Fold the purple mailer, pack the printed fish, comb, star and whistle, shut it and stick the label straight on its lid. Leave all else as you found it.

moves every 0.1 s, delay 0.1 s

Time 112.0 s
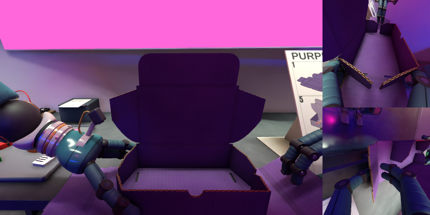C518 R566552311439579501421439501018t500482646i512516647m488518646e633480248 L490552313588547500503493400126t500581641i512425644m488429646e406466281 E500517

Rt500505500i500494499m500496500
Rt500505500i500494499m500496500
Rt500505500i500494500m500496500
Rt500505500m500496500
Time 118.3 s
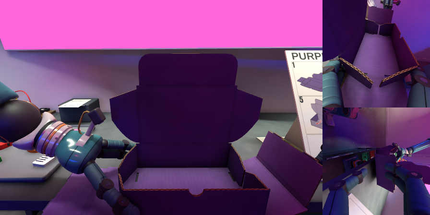C518 R572544304412547502453412500038t500472645i512527646m488527646e637486237 L490552313588547500504493400126t500582642i512425645m488429646e406466281 E500517

R476509506499499498500e494520506
R470509504500500498500e494520505
R470505502500500497500
R471500500500500495500
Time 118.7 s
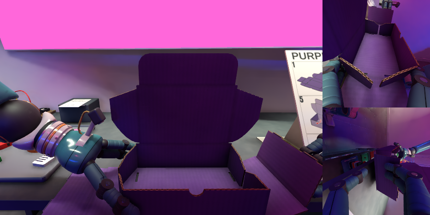C518 R564547305413549501451413501038t500472645i512527646m488527646e635492238 L490552313588547500504493400126t500582642i512425645m488429646e406465281 E500517

R471496500500500494500
R473492500500500492500
R475490500500500489500i500501501
R477489500501500486500
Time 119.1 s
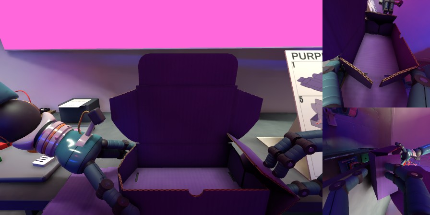C518 R552546305417556500444417501038t500472645i512527646m488527646e634491243 L490552313588547500503493400126t500582642i512425645m488429646e406466281 E500517

R479490500502500484500
R480492499503500481500
R481496499504500478500
R485500499504501474500i500499500
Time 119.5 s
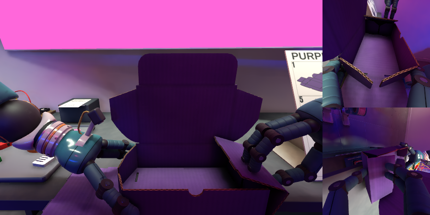C518 R543543305433575502425433498040t500470645i512528647m488527646e631482251 L489552313588547500503493400126t500582642i512425645m488429646e406465281 E500517

R489503499504502471500e476484535
R492506500503503471500t500503499i500497499m500499500e471489537
R494511500503503472500t500506498i500495499m500496499
R496519501503503475500t500508498
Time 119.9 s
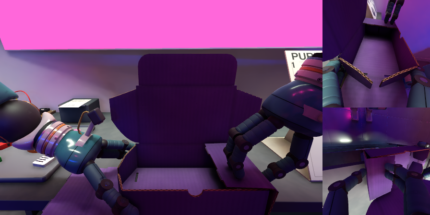C517 R539542305467594509405467497040t500469646i512526645m488527646e622475265 L489552313588547500503494400126t500582642i512425645m488429646e406466282 E500517

R496522502503503479500t500508498m500496499
R497519501503502486500t500504500i500498501m500499500
R499519500501501493500
R500514499t500505499i500497500m500498500
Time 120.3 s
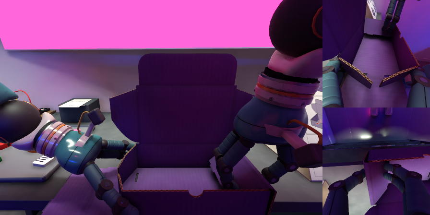C518 R538549305496599514400496500033t500473644i512524645m488523645e609477276 L490552313588547500503493400126t500582642i512425645m488428646e406466281 E500517

Rm500498500
Rt500503500m500499500
Rt500501500i500499500m500501500
Rt500503500i500497500m500499500 Lt500493504m500514504
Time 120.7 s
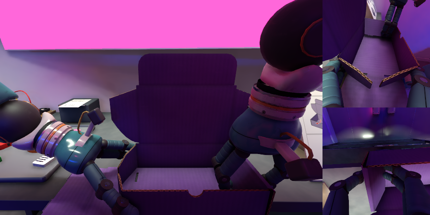C518 R538552305498599515400498501032t500474645i512523646m488522646e608478276 L489552313588547500503493400126t500582642i512425645m488428646e406466281 E500517

R501503499t500510498i500493499m500495499 L501499500t500498501m500505501
R502503499t500511497i500492498m500494498 L501497500t500500499i500499500m500499500
R502503499t500512497i500491498m500493499 L501495501t500501499i500497500m500498500
R502502499t500512497i500490498m500493499 L500495500t500503498i500496499m500497500
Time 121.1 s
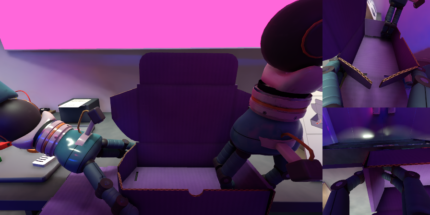C518 R538552305499599515400499501026t500477644i512521645m488519645e608478276 L490552313588547500503493400126t500583640i512424644m488426645e406465281 E500517

R502502499499500501500t500511497i500490498m500493499 L498497500t500504498i500496499m500497500
R502502499t500511496i500490497m500492498 L496499500t500503498i500496498m500493497
R503501500t500511497i500490497m500491498 L490500500t500500499i500498498m500495497e491502496
Ri500489496m500491497 L483501500t500498501i500500499m500497498e485504492
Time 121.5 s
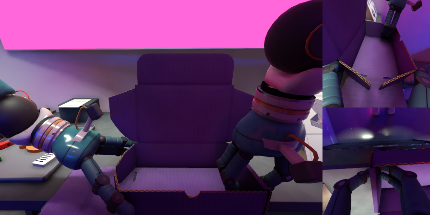C518 R539553305498599514400498501015t500484643i512516645m488515645e609479275 L488550313588547500503493400126t500587638i512419643m488421644e405464281 E500517

R502500500t500511496i500488496m500490497 L477501500t500496503e485501492
R503501499500500501500t500513495i500487495m500489496 L475498501t500496503
Rt500514495i500486496m500488496 L482500500
R503501500t500514494i500486495 L490498501t500498501m500501500
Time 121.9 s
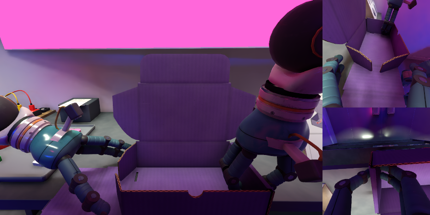C518 R540552305497599514400497501013t500485643i512515645m488514645e610478275 L479550313588547500504493400126t500583641i512419642m488419642e400464278 E500517

Rt500515494i500485494m500487495
R502501500t500516493i500484493m500486494 Li500500501e497503498
hold
Rt500517492i500484493m500485494
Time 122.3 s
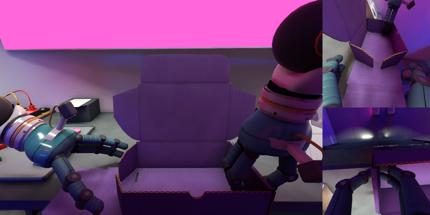C518 R540553305497599514400497501009t500487643i512513645m488513645e611478274 L477550313588547500504493400126t500582641i512419643m488420642e398464277 E500517

Li500501500
Rt500516493i500485494m500486495
hold
Rt500517492i500483493m500484494
Rt500519490i500482491m500483492 L500500499
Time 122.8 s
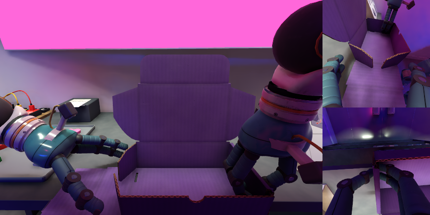C518 R541553305497599514400497501004t500489643i512510645m488510645e611478274 L477550313588547500504493400126t500582641i512420643m488420642e398464276 E500517

hold
Rt500521489i500481490m500482491
hold
Rt500522488i500480490m500481491
hold
Rt500518491i500483492m500485493 L499499493t500492504i500508504m500505504
Rt500513494i500487494m500489495 L498496482t500489504i500511504m500509504
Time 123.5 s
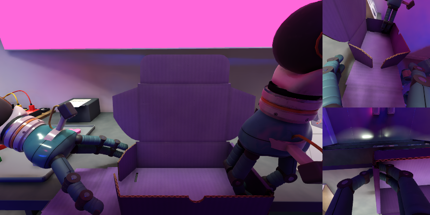C518 R540553305497599514400497501003t500489643i512509645m488510645e611478274 L477550313588547500504493400126t500582641i512420643m488420642e397464276 E500517

Rt500510496i500489495m500491496 L497488474502501500500t500490503i500511503m500510503
Rt500508497i500491496m500493497 L496478472505502500500t500493501i500511501m500511501
Rt500507498i500492497m500493498 L499467479510504499500i500512500m500513500
Rt500506498i500493497m500494498 L504460491517507499500t500498500i500512500m500513500
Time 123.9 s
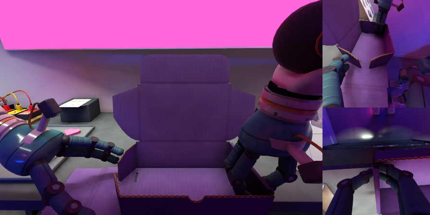C518 R540553305497599514400497501004t500488643i512510645m488510645e611478274 L476544303588547501503496400121t500570645i512433647m488431646e391459270 E500517

Rt500505498m500495498 L512462501522509500500t500492500i500512500m500513500
Ri500494497 L520473506525510500500t500490500i500512500m500513500
Rt500504499 L527483509528511499500t500490500i500512500m500513500
Rm500496498 L530490510528511499500t500491500i500512500m500513500
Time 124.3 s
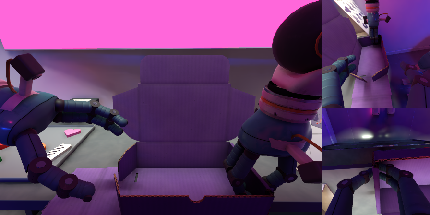C518 R540553305497599514400497501005t500488644i512510645m488510645e611478274 L481529302589546504491527404098t500562646i512448647m488447646e387452265 E500517

Rt500503499i500494498 L533493512528511499500t500492500i500512500m500513500
Rm500496499 L537496514528511499500t500491500i500511500m500511500
Rt500504499 L541499515528511499500t500490500i500505500m500505500
L544501516528510499500t500489500i500504500m500504500
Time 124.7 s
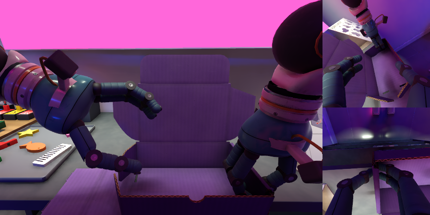C518 R540553305497599514400497501006t500488644i512510645m488510645e611478274 L496526307590543508476564427073t500552646i512462647m488462646e391459270 E500517

L545502516528510498500t500490500m500502500
L545502516526510499500t500490500
L546502514522508499500t500499500i500503500m500503500
L547501511518506499500t500496499i500506499m500505499
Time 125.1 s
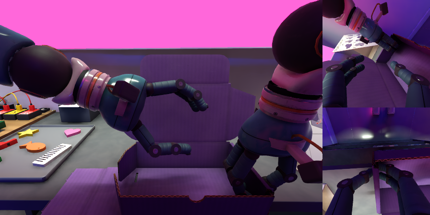C518 R540553305497599514400497501006t500488644i512510645m488510645e611478274 L515526315592538510468588464057t500539646i512465647m488466646e402470279 E500517

L545501508514505500500t500499500i500501500m500501500
L541499507511504500500t500494499i500502500m500502500
L535499506509503499500t500498500i500497500m500497500
L528500505507502499500m500498500
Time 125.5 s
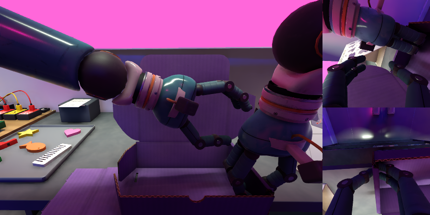C518 R540553305497599514400497501006t500488644i512510645m488510646e611478274 L535527319593535510466593488051t500536645i512468646m488468646e417476286 E500517

L518501503505501500500i500498500
L508500501
hold
hold
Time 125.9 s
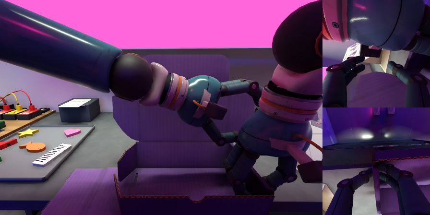C518 R540553305497599514400497501006t500488644i512510645m488510646e611478274 L543527320593534511466594496052t500535645i512466646m488467646e425479288 E500517

L500508494
L501516489500499500500
L500517492
L499514497
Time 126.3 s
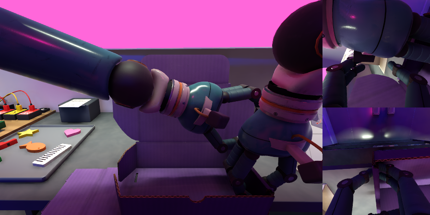C518 R540553305497599514400497501006t500488644i512510645m488510646e611478274 L543530318593534512466594496052t500535645i512466646m488467646e424482287 E500517

L499512500500500502500
L499512500499500503500
L499514501499500504500t500505501
L499516501499500504500t500509501
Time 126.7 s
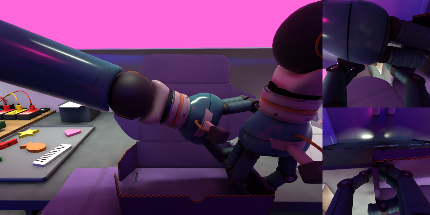C517 R541553305497599514400497501006t500487644i512510645m488510646e611478274 L543534318593536512464593496045t500528644i512466646m488467646e425484287 E500517

L499518501499499504500t500514502
L499519501499499504500t500519503
L499518501t500525504
L500515501500500501500t500529506
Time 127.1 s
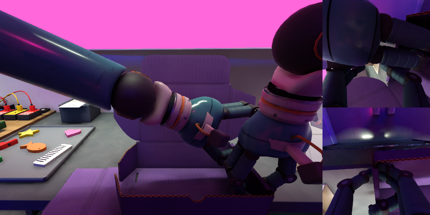C517 R541553305497599514400497501006t500487644i512510645m488510646e611479274 L543537318590541512459591494033t500517641i512466646m488467646e427481289 E500517

Lt500532506
Lt500535506
Lt500538505
Lt500539504
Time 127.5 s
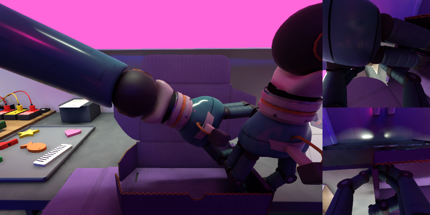C517 R541553305497599514400497501006t500487644i512510645m488510646e611479275 L543537318590542512458591495035t500518642i512466646m488467646e428479289 E500517

Lt500543502
Lt500545501
Lt500548500
Lt500548499
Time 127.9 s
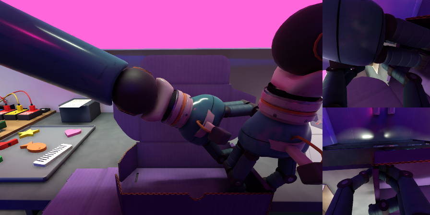C517 R541553305497599514400497501006t500487644i512510645m488510646e611479275 L543536318590542512458591495039t500522643i512466646m488467646e428479289 E500517

Ri500493497m500495498
hold
Lt500546499
Lt500546499
hold
Lt500546498
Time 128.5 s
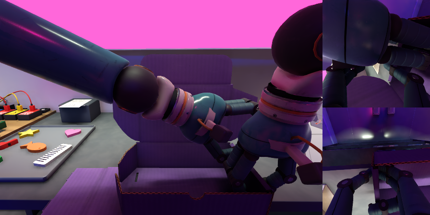C517 R541553305497599514400497501006t500487645i512510645m488510646e611479275 L543535318590542512458591495042t500525644i512466646m488467646e428478289 E500517

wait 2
Lt500547498
L497522501
L496525501
L495528501
hold
R501501502 L501501502500500500500t500544499i500503500m500502500
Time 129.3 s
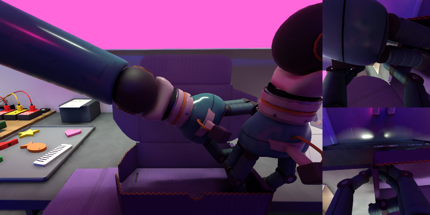C517 R541553305497599514400497501006t500487645i512510645m488510646e611479275 L543536318590542512458591495041t500524643i512466646m488467646e428479289 E500517

hold
Lt500538498
Lt500529498
Lt500527498
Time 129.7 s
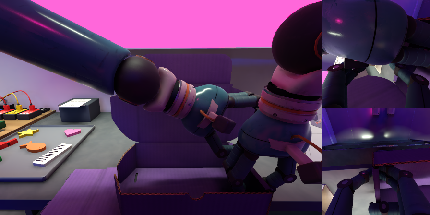C517 R540553305497599514400497500006t500487645i512509645m488510646e611479275 L544532318590542512458591496054t500539646i512469646m488468646e428475289 E500517

Lt500525498
Lt500523499
Lt500521499
Lt500519499
Lt500518499
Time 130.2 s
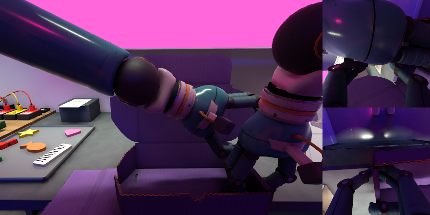C517 R540553305497599514400497500006t500487645i512509645m488510646e611479274 L544532318590542512458591496053t500539646i512469646m488468646e428476289 E500517

Lt500517500
Lt500516500
Lt500515500
Lt500515501
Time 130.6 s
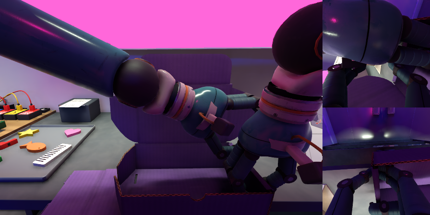C517 R541553305497599514400497501006t500487645i512509645m488510646e611479274 L544533318590542512458591496050t500536646i512469646m488468646e428476289 E500517

Rt500511495i500489495m500491496 L498507501t500498501i500505500m500508500
Rt500518491i500484492m500485493 L498500501t500490500m500510500
Rt500519491i500483492m500484493 L499492501t500489500i500505500m500504501
L500484500t500494499i500505500m500504500
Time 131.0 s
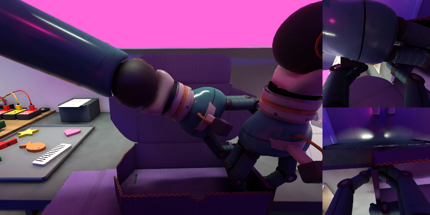C518 R541553305497599514400497501004t500488644i512508645m488509645e611478274 L543532318590542512458591495039t500530646i512473646m488475646e427476289 E500517

L500483500t500496499i500505500
L500484500t500494498i500504499m500505499
L489487499499500498500t500498500i500502500m500501500
L470491497500501495500t500495499i500504499m500504499
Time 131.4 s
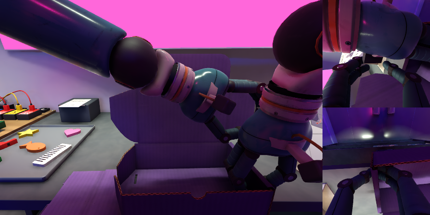C518 R541553305497599514400497501004t500488644i512508645m488509645e611478274 L543525318590542512459591496027t500522645i512478646m488478646e427470289 E500517

L452497493500502495500t500502501i500499501m500499501
L442503487499503500500t500502501i500499501
L440507483499505504500
L440509481500506506500
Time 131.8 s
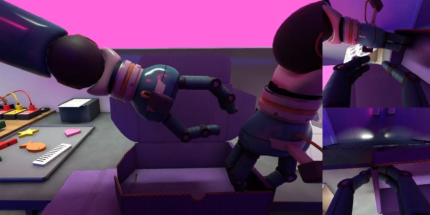C518 R541553305497599514400497500004t500488644i512508645m488509645e611478274 L522524313592539509461592496028t500523645i512478647m488478647e409470283 E500517

L440512481499505507500
L439513482499505507500
L440516484499504507500
L440520486499503505500
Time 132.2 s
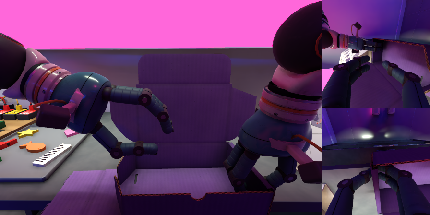C518 R541553305497599514400497501004t500488644i512508645m488509645e611478274 L495528305588548503452588499028t500523646i512478647m488478647e392461272 E500517

L441523487500502504500
L440526488500501504500
L443525489
L444525490499500502500
